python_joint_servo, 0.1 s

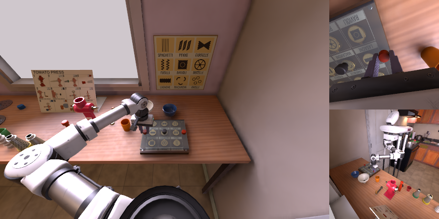R joints -73 89 93 115 92 88 143, 669 116 56, 0 0 -100, 9 100 0, 26. Torso joints 680. Base. Head 0 43. Camera 252 0 617, 73 0 -68, 0 -100 0
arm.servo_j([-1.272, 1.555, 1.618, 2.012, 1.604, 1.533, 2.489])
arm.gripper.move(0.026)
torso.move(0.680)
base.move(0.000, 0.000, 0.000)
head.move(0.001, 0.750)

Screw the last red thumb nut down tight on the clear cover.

arm.servo_j([-1.264, 1.569, 1.630, 2.007, 1.599, 1.529, 2.877])
arm.gripper.move(0.012)
head.move(-0.001, 0.749)
